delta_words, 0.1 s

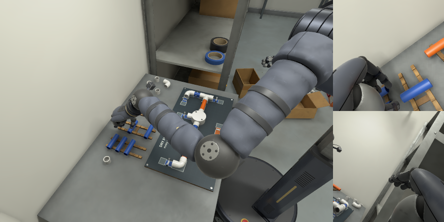R 465 549 736, -86 50 11, -50 -86 6, 96, tips 15 -12 123, 21 106 124, 4 106 125, -13 107 122, -28 104 102. L -175 630 507, 0 100 0, 93 0 -36, 14, tips 15 -26 124, 15 -67 126, 7 -44 75, -10 -40 66, -21 -39 60. Camera 700, -1 73 68, 100 1 0

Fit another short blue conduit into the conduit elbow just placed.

R right 0 tipaway 0t500500500i500500500m500500500r500500500l500500500 L right 4 down 22 away 10 cw 1 close 1t500500500i501500499m500500500r500500500l500500500
